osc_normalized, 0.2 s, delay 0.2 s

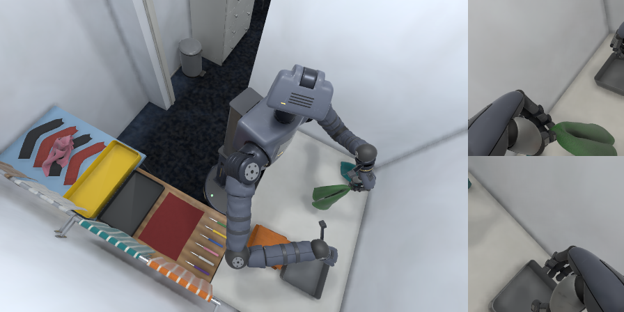R 564 -147 1068, 0 0 -100, 88 47 0, 45, tips 15 17 124, 21 77 126, 4 77 125, -13 78 121, -27 80 109. L 476 146 1203, 0 0 -100, -100 8 0, 0, tips 16 -37 124, 22 -52 126, 4 -49 126, -13 -47 122, -28 -49 110. Base. Camera 149 -477 2085, -18 35 -92, 73 68 12

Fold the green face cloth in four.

[0.000, 0.000, 0.000, 0.000, 0.000, 0.000, 0.06, 0.000, 0.000, 0.000, 0.000, 0.000, 0.000, 0.000, 0.000, 0.000, 0.000, 0.000, 0.000, 0.000, 0.000, 0.000, 0.000, 0.000, 0.000, 0.000, 0.000, 0.000, 1.00, 0.000, 0.000, 0.000, 0.000, 0.000, 0.000, 0.000, 0.000, 0.000, 0.000, 0.000, 0.000, 0.000, 0.000, 0.000, 0.000, 0.000, 0.000]
